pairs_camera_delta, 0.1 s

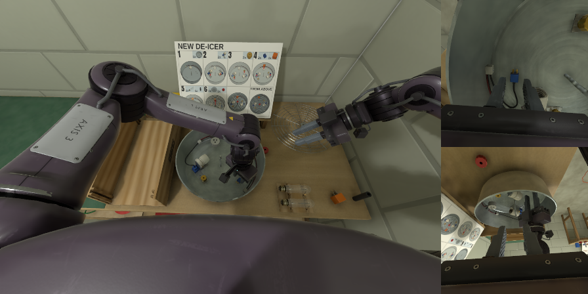R 248 -31 521, -71 34 62, -4 86 -51, 28. L 76 119 654, 4 54 84, -67 -61 42, 29. Base. Camera 682, 0 -51 -86

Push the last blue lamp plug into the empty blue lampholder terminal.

R: position x=+0 y=+0 z=+0 | L: position x=-2 y=+8 z=+10 rotation rx=-0.1 ry=-0.3 rz=-0.4 | base forward=+0 left=+0 turn_left=+0.0
